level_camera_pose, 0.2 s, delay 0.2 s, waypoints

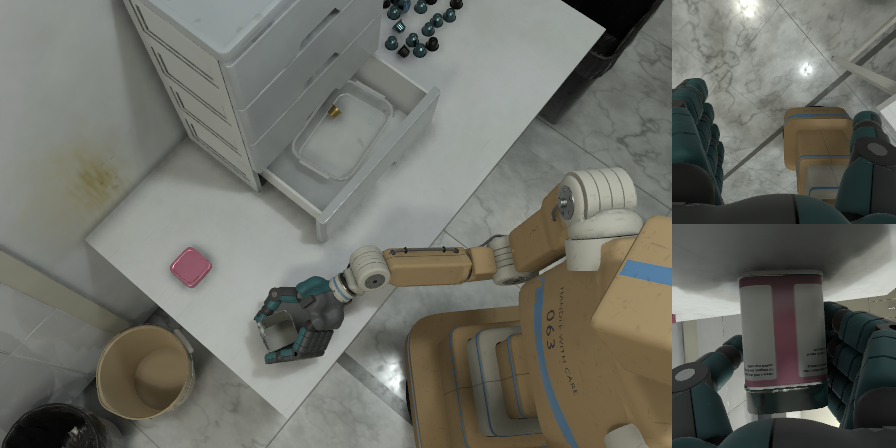R -132 1405 211, -76 46 -46, 48 -7 -87, 70, tips 0 -52 180, 43 45 183, 14 45 183, -14 45 183, -43 45 183. L -137 1351 -161, 0 100 0, -9 0 100, 156, tips 0 97 180, 43 -93 183, 14 -93 183, -14 -93 183, -43 -93 183. Camera 1477, 0 95 32, 100 0 0
R467851303424546454548493413070t500500500i500500500m500500500r500500500l500500500 L466838210500600500491500600156t500500500i500500500m500500500r500500500l500500500

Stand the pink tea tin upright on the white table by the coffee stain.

R469850304424546455548494413106t500480500i500521500m500521500r500521500l500521500
